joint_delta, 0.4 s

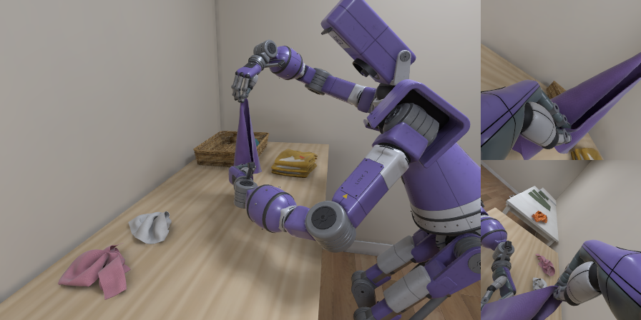R joints 134 42 -75 86 116 -65 -31, 562 -63 1193, 23 20 -95, 22 94 26, 0, tips 13 43 124, 18 52 126, 3 47 125, -12 47 122. L joints 66 36 -49 90 134 -34 5, 527 -17 955, -31 -95 -4, -95 31 0, 0, tips 15 -37 125, 22 -50 126, 4 -50 126, -13 -47 122. Torso joints 396. Base. Camera 264 1041 1333, 26 -92 -30, -96 -27 -3

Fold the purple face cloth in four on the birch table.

R500500500500501499499500t504522491i502484493m501494497r500501499 L500500500500500500500501t503474489i497515493m501509495r500500500 B500500500
